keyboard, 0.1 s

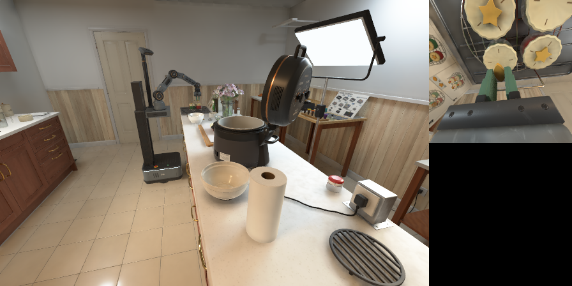R -231 418 2459, 0 100 -1, -97 0 -25, 18. Base. Camera 545, 0 40 92, 100 1 0

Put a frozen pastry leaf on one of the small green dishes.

> f1 x2
